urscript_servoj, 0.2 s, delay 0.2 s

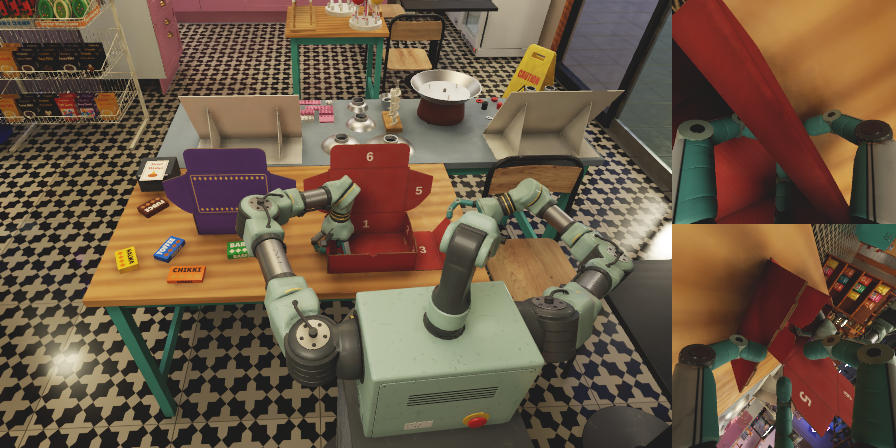R joints 62 55 -59 80 -74 86 81, 535 -226 95, 4 88 -48, 2 48 88, 45, tips 0 -29 131, 27 15 133, -27 15 133. L joints 93 21 -105 83 -119 98 119, 555 121 1, 1 10 -99, 4 99 10, 41, tips 0 32 132, 23 -13 130, -23 -14 130. Torso joints 246. Base. Camera -390 232 985, 73 -9 -67, -11 -99 1
servoj([1.0826, 0.9560, -1.0264, 1.3951, -1.2867, 1.4974, 1.4070]) # right
rq_move(175) # right
set_thumb([0.000, -0.029, 0.131]) # right
set_index([0.027, 0.015, 0.133]) # right
set_middle([-0.027, 0.015, 0.133]) # right
servoj([1.6165, 0.3665, -1.8282, 1.4418, -2.0751, 1.7035, 2.0804]) # left
rq_move(182) # left
set_thumb([0.000, 0.032, 0.132]) # left
set_index([0.023, -0.013, 0.130]) # left
set_middle([-0.023, -0.014, 0.130]) # left
set_torso([0.246])
set_base([0.000, 0.000, 0.0000])

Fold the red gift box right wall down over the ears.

servoj([1.0477, 0.9425, -1.0316, 1.3521, -1.2749, 1.5051, 1.3363]) # right
rq_move(166) # right
set_thumb([0.000, -0.037, 0.135]) # right
set_index([0.028, 0.015, 0.133]) # right
set_middle([-0.027, 0.016, 0.133]) # right
servoj([1.6086, 0.3595, -1.8338, 1.4384, -2.0789, 1.7008, 2.0837]) # left
rq_move(180) # left
set_thumb([0.000, 0.029, 0.132]) # left
set_index([0.025, -0.014, 0.132]) # left
set_middle([-0.026, -0.015, 0.132]) # left
set_base([0.000, 0.000, 0.0001])
